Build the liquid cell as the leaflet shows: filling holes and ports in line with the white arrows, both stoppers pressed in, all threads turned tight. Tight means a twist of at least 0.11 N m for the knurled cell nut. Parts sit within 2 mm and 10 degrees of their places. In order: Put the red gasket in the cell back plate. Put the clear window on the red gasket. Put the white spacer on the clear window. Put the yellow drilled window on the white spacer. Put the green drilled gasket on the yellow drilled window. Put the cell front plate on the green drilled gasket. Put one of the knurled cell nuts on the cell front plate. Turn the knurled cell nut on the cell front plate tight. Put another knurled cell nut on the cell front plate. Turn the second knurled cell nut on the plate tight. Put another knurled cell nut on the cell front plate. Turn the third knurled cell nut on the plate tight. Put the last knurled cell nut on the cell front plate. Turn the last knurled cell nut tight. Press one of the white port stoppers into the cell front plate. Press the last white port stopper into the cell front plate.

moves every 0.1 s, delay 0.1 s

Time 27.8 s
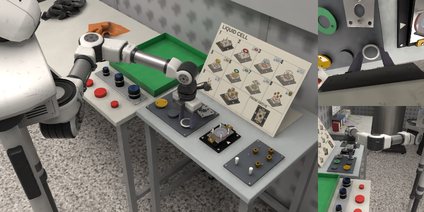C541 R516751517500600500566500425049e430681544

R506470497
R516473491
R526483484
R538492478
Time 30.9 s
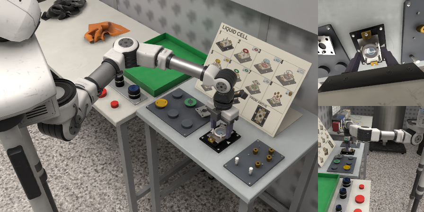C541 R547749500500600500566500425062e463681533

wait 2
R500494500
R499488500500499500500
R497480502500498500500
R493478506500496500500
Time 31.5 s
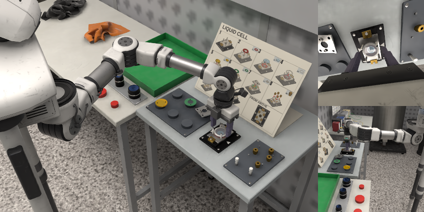C541 R546745500500600500567500426062e462679533

R484484515500491500500
R473493524500486500500e470497515
R465498532500481500500
R461500536500478500500
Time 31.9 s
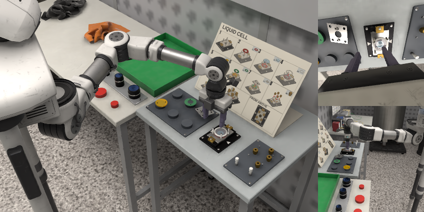C541 R537741509500600500579500439062e451677538

R459501538500477501500
R458501538500477501500
R458501537500477501500
R458501537500476500500
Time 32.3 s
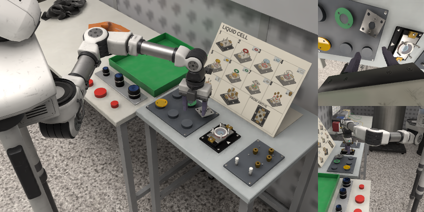C541 R519741523500600500594500467062e431675543

R459501537500477500500
R459501537500477500500
R461501535500478501500
R463501533500480501500
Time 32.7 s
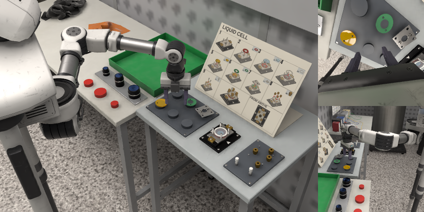C541 R502741538500600500600500499062e412674543

R470505527500485500500
R477509521500490500500
R486510513500495500500
R493508507
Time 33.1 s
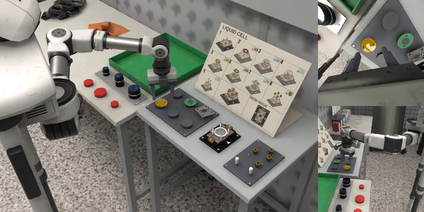C541 R492744546500600500599500515062e402675542

R497504503
hold
R500500500
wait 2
R500504500
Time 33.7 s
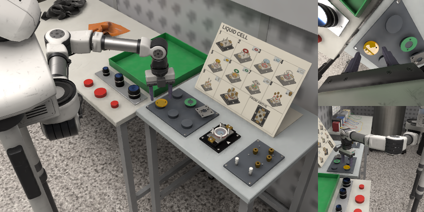C541 R491745547500600500599500515062e401676542

R500509501
R500513501
R500514500
R500512500
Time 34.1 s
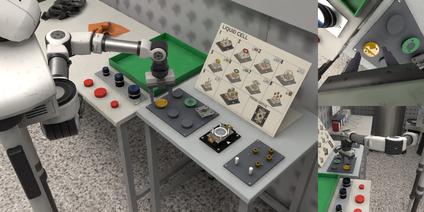C541 R491749547500600500599500515062e402678542

R500508500
hold
R500501500
R500500500500500500485
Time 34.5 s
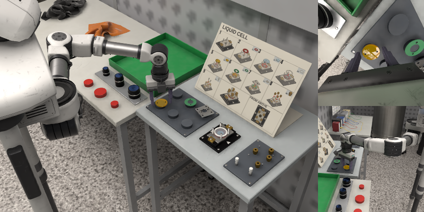C541 R491752547500600500599500515062e402679542

hold
hold
hold
hold
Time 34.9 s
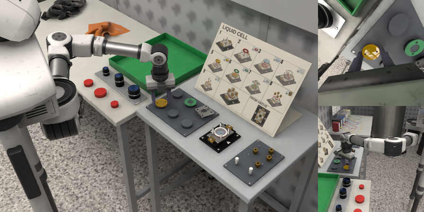C541 R491752547500600500599500515049e402679542

hold
R500494500
R501486500
R502475498500501500500
R506469495500503500500
R515474486500509500500
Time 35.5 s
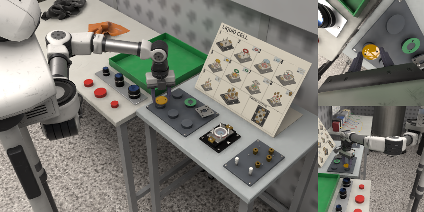C541 R492745547500600500599500514049e402674542

R526484477500514500500
R535493468500519500500
R540498464500521500500
R542500461500523500500
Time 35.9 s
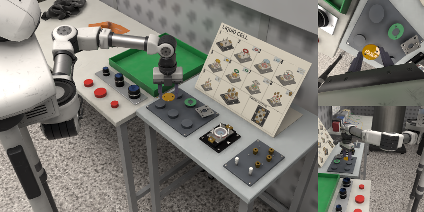C541 R503739537500600500600500493049e415673543

R543500461500523500500
R543500462500523500500
R542500462500522500500
R542500462500522500500
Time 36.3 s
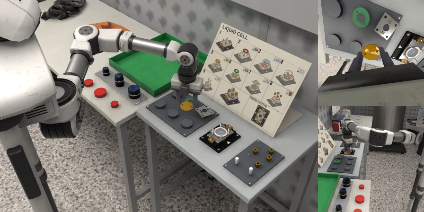C541 R521739522500600500593500462049e436674542

R542500462500522500500
R540500463500522499500
R537501466500520499500
R530502472500516500500
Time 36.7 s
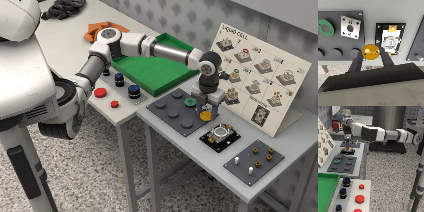C541 R538739507500600500577500436049e455675537

R523504479500513500500
R514507488
R506508495499503499500
R502506499
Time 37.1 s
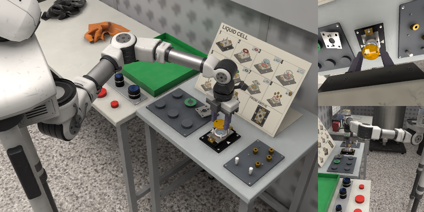C541 R547741500499600500566501425049e463677533

R500502500
hold
hold
hold
R500503500
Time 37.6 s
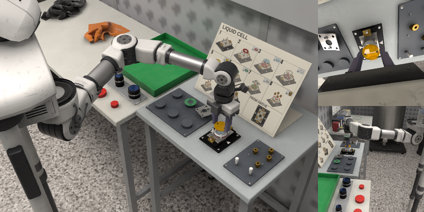C541 R547742500500600500566500425049e462678533

R500508500500499500500
R500513500
R500514500
R500512500
